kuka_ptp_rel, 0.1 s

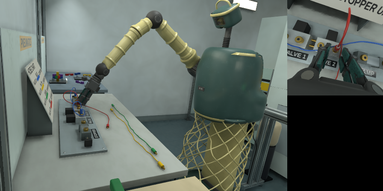R joints 130 1 3 90 -19 -8 20, 949 -204 89, 53 1 -85, -3 -100 -2, 36. Torso joints 630. Camera 1125 1015 448, -43 -87 -24, -90 42 10

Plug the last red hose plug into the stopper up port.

PTP_REL {A1 0.54, A2 0.03, A3 0.02, A4 0.41, A5 0.02, A6 -0.10, A7 -0.03}
